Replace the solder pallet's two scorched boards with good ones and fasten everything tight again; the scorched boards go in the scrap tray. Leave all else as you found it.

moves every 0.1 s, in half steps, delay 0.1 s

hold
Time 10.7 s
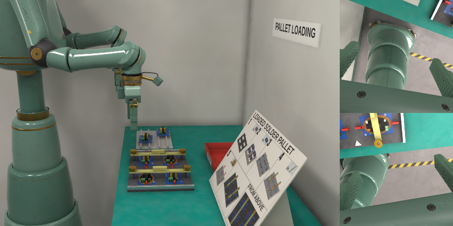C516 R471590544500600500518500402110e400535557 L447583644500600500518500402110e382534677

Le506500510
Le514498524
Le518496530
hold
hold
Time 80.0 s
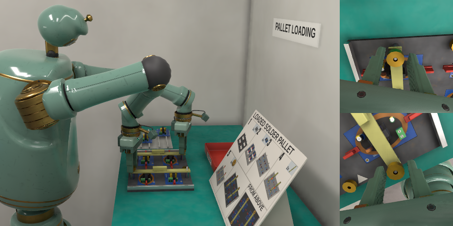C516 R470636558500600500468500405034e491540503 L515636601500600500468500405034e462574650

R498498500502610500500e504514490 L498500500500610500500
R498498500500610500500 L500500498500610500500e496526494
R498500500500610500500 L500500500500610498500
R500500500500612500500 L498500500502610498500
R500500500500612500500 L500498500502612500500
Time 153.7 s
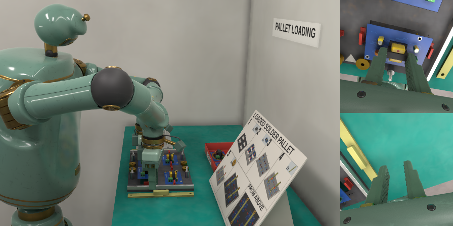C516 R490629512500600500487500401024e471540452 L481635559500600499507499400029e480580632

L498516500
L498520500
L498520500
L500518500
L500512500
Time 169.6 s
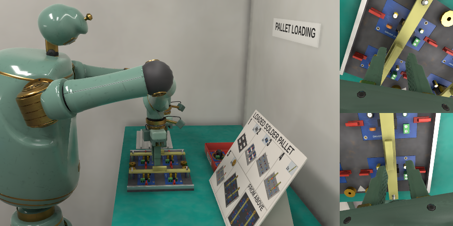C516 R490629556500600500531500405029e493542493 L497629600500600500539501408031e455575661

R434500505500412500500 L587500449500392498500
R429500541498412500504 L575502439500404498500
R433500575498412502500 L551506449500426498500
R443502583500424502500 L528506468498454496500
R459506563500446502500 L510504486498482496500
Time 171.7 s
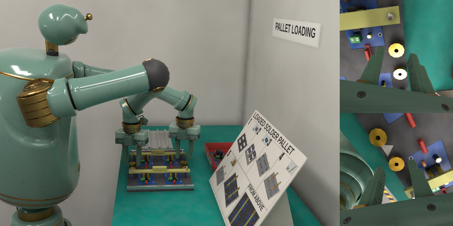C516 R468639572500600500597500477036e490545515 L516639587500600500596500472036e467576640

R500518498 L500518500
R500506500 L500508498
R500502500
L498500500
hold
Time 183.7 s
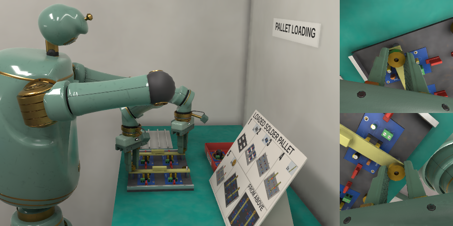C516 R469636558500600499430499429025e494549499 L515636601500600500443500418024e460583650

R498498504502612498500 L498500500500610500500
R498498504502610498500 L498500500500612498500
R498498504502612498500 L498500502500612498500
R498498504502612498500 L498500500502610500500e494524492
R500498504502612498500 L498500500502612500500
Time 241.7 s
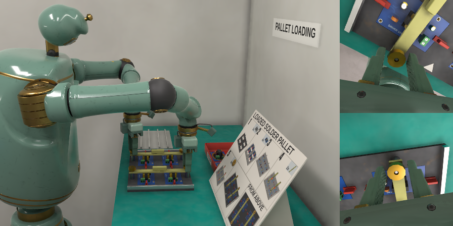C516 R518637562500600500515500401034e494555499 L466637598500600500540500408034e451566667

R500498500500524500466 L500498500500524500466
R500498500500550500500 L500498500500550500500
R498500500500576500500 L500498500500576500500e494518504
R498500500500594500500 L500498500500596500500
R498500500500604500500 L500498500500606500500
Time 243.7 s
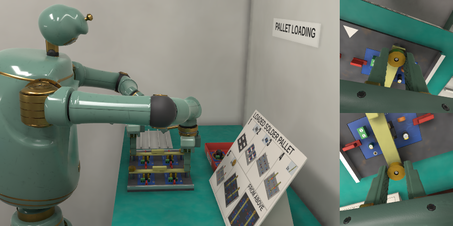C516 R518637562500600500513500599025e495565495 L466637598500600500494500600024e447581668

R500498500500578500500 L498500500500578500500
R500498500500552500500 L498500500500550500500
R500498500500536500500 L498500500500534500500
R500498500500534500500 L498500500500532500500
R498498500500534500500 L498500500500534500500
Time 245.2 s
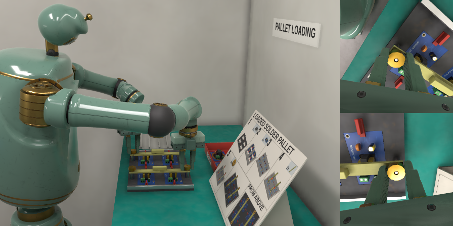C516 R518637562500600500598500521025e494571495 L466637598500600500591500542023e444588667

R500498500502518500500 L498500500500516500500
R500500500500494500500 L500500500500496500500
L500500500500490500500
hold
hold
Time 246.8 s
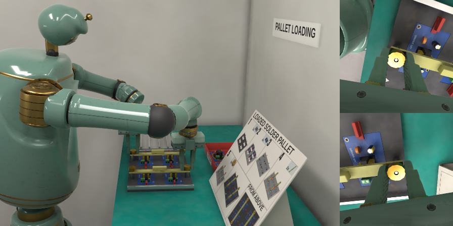C516 R518637562500600500599500517025e494571495 L466637598500600500599500514023e444589667

hold
R500500500500500500514 L500500500500498500514
R500500500500500500511 L500500500500498500513
hold
R498498500 L498498500
hold
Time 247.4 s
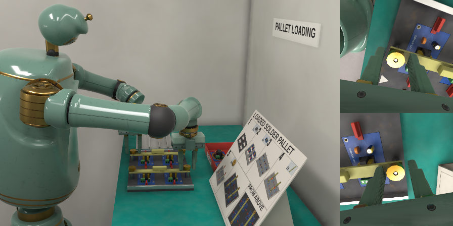C516 R518637562500600499599500517036e494571495 L467637598500600500599500515036e444589667

R498484500 L498486500
R498466498500500500506 L500468500500500500510
R492444492 L498440514500494500500
R484426480500500500522 L495416532500484500528
R471418460 L493406558500470500500
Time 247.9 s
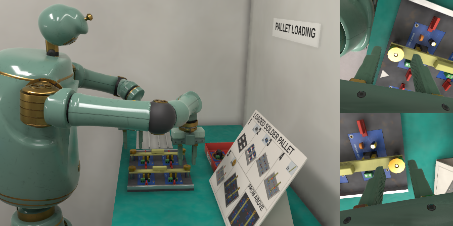C516 R517631561500600500599500517036e495567493 L466630599500600500599500517046e445584668

R455418439500500500530 L493406582500460500510
R447426429 L493422578500462502500
R447436427500500500505 L493446556500472502500
R457458439 L496472530500484502500
R473482462 L498490510
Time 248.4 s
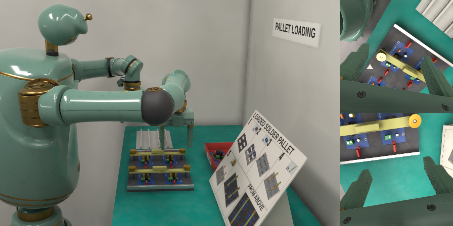C516 R506610546501600501599499517080e492556474 L465609617500600500589500545080e432565681

R486494482
R496498494498500502500
hold
R498500500
hold
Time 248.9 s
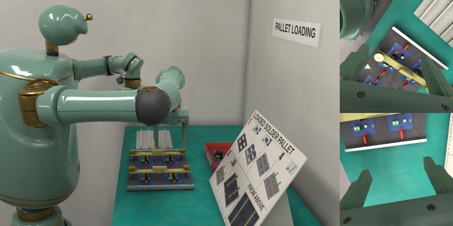C516 R503608541500600500599500517080e491554469 L465608618500600500588500547080e431564681

hold
hold
hold
hold
hold
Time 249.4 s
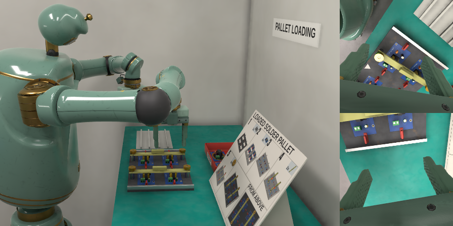C516 R503608541500600500599500517080e491554469 L465608618500600500588500547080e431564681

hold
hold
hold
hold
hold
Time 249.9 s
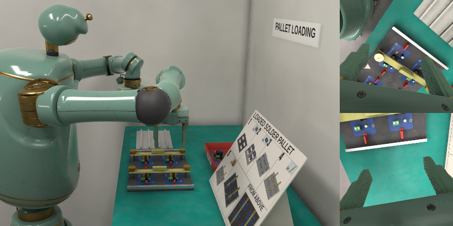C516 R503608541500600500599500517080e491554469 L465608618500600500588500547080e431564681

done
